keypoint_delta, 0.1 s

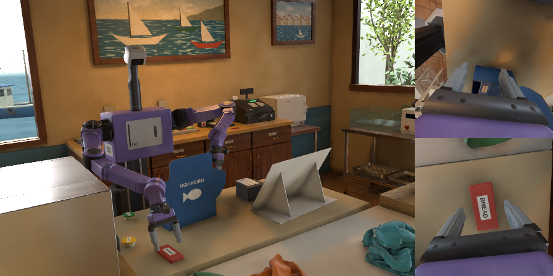R -181 676 1325, 20 94 -27, -81 0 -59, 86. L -2 583 1850, -16 98 -12, 60 0 -80, 69. Base. Camera 726, -1 20 98, 100 5 0

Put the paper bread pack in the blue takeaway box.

R499512501501500499501500499 L500500500 B500500500
